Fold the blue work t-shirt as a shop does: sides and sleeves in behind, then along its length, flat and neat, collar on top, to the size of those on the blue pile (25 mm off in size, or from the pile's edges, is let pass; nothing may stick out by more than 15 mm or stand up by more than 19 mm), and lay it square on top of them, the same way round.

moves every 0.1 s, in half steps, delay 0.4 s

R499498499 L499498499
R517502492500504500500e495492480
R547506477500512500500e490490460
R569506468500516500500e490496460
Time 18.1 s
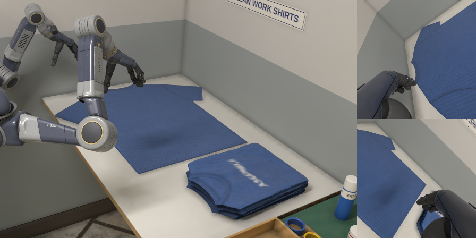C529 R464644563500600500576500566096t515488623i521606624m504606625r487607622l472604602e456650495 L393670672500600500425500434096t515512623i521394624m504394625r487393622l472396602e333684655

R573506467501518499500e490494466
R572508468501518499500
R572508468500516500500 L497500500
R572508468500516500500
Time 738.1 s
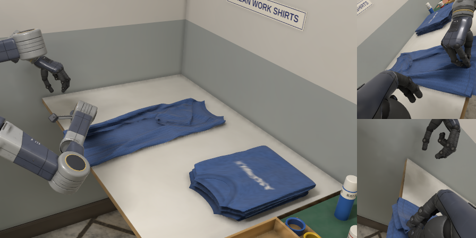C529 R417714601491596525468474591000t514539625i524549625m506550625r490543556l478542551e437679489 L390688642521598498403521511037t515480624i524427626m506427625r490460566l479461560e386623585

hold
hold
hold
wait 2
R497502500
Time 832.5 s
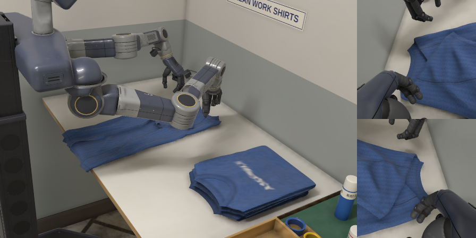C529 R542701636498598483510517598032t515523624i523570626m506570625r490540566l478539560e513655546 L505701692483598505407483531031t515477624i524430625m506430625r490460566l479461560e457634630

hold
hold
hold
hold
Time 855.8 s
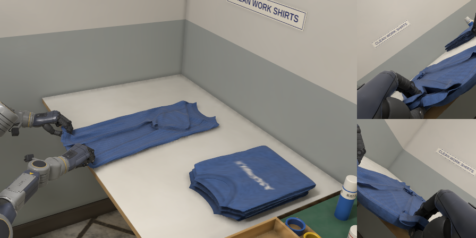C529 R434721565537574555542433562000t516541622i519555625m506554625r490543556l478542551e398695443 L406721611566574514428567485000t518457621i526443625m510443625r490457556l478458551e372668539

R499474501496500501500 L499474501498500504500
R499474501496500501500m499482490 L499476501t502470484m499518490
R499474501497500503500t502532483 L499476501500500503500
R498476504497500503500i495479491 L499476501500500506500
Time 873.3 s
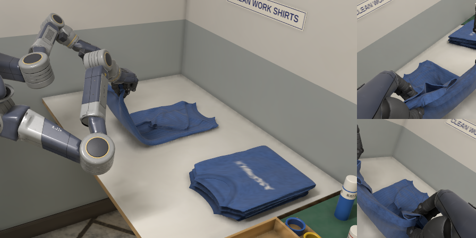C529 R462664589497596528562480576000t519541623i525554626m505547623r490543556l478542551e457661488 L432665633525596487406520471000t516457622i519442626m505446625r490457556l478458551e397637562

B505500500
B514500500
B524501500
B533501500
R501502504 B542501501
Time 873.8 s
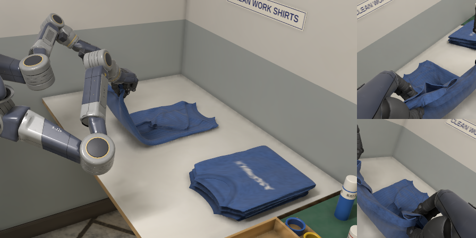C529 R462664589497596528562480576000t519541623i525554626m505547623r490543556l478542551e457662488 L432664633525596487406520471000t516457622i519442626m505446625r490457556l478458551e397637562

B548501501
B551501500
B552501500
B551501501
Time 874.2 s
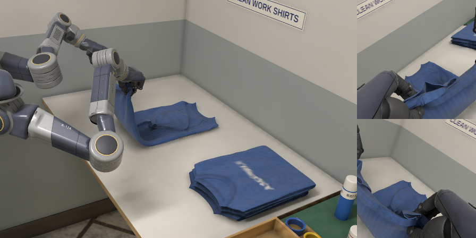C529 R469664594497596528562480576000t519541623i525554626m505547623r490543556l478542551e465662494 L439664639525596487407520471000t516457622i519442626m505446625r490457556l478458551e405637568

B548501501
B544501500
B537501500
B528501500
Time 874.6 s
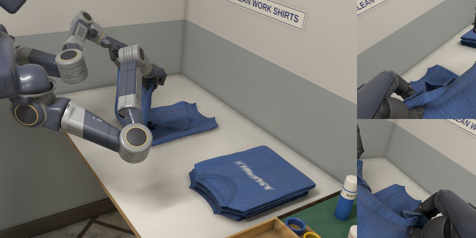C529 R487664607497596528562480576000t519541623i525554626m505547623r490543556l478542551e483662506 L458665652525596487407520471000t516457622i519442626m505446625r490457556l478458551e423637580

B518501500
B508500500
hold
hold
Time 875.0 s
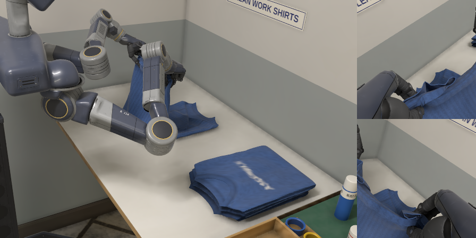C529 R503664618497596528562480576000t519541623i525554626m505547623r490543556l478542551e498662517 L473665663525596487407520470000t516457622i519442626m505446625r490457556l478458551e439637591

hold
hold
hold
hold
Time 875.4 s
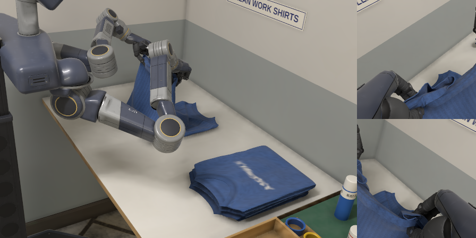C529 R507664621497596528562480576000t519541623i525554626m505547623r490543556l478542551e502661520 L477664666525596487407520470000t516457622i519442626m505446625r490457556l478458551e443637594

hold
hold
hold
L499500501
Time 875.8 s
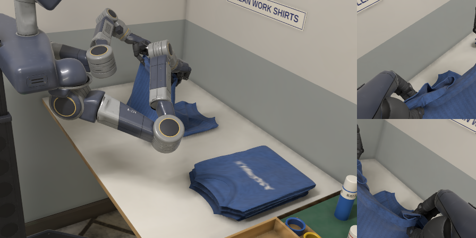C529 R507664621497596528562480576000t519541623i525554626m505547623r490543556l478542551e502662520 L477665666525596487407520470000t516457622i519442626m505446625r490457556l478458551e443637594

hold
hold
hold
hold
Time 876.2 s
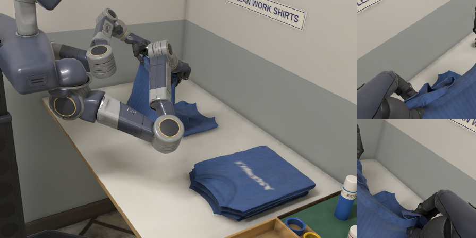C529 R507664621497596528562480576000t519541623i525554626m505547623r490543556l478542551e502662520 L477664665525596487407520470000t516457622i519442626m505446625r490457556l478458551e443637594

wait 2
R504504504499500501500 L503504503499500501500
R508510509497500503500 L507508507497500503500
R511514509498500504500 L510512510497500503500
R512516510498500504500 L512514510498500504500
R514516512497500506500 L514516509497500506500
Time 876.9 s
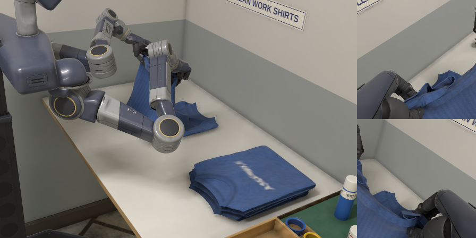C529 R507664621497596528562480576000t519541623i525554626m505547623r490543556l478542551e502662520 L477665666525596487407520470000t516457622i519442626m505446625r490457556l478458551e443637594

R515516513496500504500 L514516509496500504500
R517518512496500504500 L515518513496500504500
R518520513497500506500 L517520515497500506500
R519522515496500507500 L517520515497500506500
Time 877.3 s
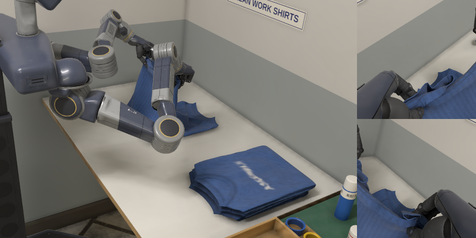C529 R510667623494596526562483576000t519541623i525554626m505547623r490543556l478542551e502663522 L480668668521596485406516470000t516457622i519442626m505446625r490457556l478458551e443638596

R519522515496500507500 L518522513497500506500
R519522515497502506500 L519522515497498506500
R519524515497502506500 L521524516497500506500e505504523
R522524515496500504500 L521524516496500504500e505502523
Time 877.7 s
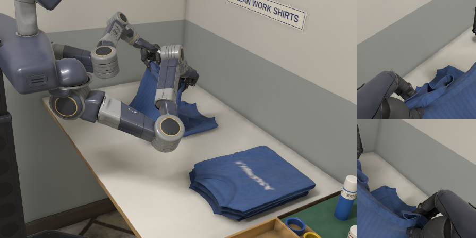C529 R514672626489597523563489577000t519541623i525554626m505547623r490543556l478542551e502664524 L484672670517597482405511470000t516457622i519442626m505446625r490457556l478458551e445640600

R524526516496500504500 L521524516496500504500
R522526518497500506500 L522526515497500506500
R521526516497500506500 L524528516497500506500
R522526515497500503500 L522528518497500506500
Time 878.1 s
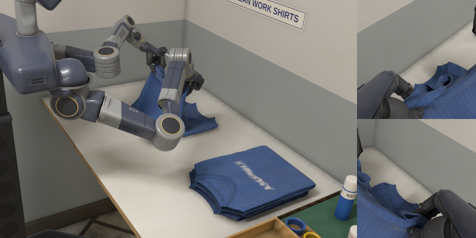C529 R519677629485597520564494577000t519541623i525554626m505547623r490543556l478542551e502665528 L489678674513597479405506470000t516457622i519442626m505446625r490457556l478458551e446642604

R522526515496500504500 L522526518496500504500
R524526516497500506500e502494523 L522526518496498504500
R522526518497500506500 L521528516497498506500
R521526516497500506500 L521528513497500506500
